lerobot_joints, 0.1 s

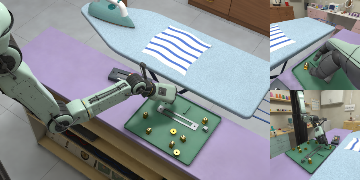R joints -1 11 83 -6 -50 53, 708 36 54, 29 40 -87, 78 -63 -3, 15, tips 20 32 149, 20 80 150, 8 53 90, -13 49 79. Torso joints 762. Camera 43 -875 1408, 31 57 -76, 87 -49 -1
{"j1.pos": -1.2, "j2.pos": 10.8, "j3.pos": 82.9, "j4.pos": -5.6, "j5.pos": -49.8, "j6.pos": 52.6, "grip.pos": 13, "thumb_x.pos": 19.6, "thumb_y.pos": 32.4, "thumb_z.pos": 148.5, "index_x.pos": 20.2, "index_y.pos": 80.4, "index_z.pos": 149.7, "middle_x.pos": 8.1, "middle_y.pos": 52.6, "middle_z.pos": 89.7, "ring_x.pos": -13.4, "ring_y.pos": 48.7, "ring_z.pos": 79.5, "t1.pos": 761.9}

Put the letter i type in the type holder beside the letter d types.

{"j1.pos": -2.5, "j2.pos": 11.9, "j3.pos": 80.2, "j4.pos": -7.8, "j5.pos": -48.6, "j6.pos": 55.2, "grip.pos": 12, "thumb_x.pos": 19.1, "thumb_y.pos": 31.8, "thumb_z.pos": 148.3, "index_x.pos": 20.4, "index_y.pos": 80.3, "index_z.pos": 149.7, "middle_x.pos": 8.0, "middle_y.pos": 52.8, "middle_z.pos": 89.8, "ring_x.pos": -13.3, "ring_y.pos": 48.7, "ring_z.pos": 79.6, "t1.pos": 761.9}
